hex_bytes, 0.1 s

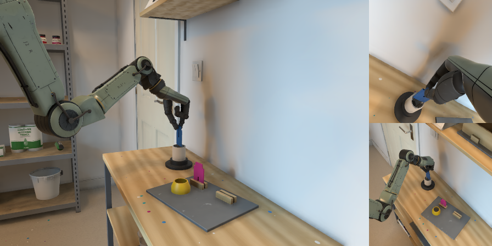R -22 216 1066, 10 99 4, 95 -10 31, 0, tips 19 48 148, 22 65 150, 8 54 76, -14 52 68. Camera 1201, 0 19 98, 100 -1 0

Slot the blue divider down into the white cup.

8007FD838800800800FFF800800800800800800800800800800800800
